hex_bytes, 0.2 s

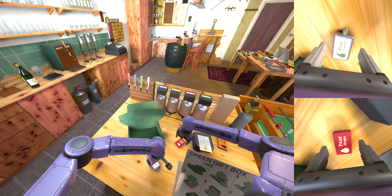R 264 712 381, 0 100 0, 57 0 -82, 76. L 52 709 235, 0 100 0, -85 0 -53, 81. Base. Camera 766, 0 62 78, 100 0 0

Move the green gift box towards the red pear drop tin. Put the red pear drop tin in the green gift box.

8077FE8FF7FF8018823617AA7F290D7F47F97E428A800800800
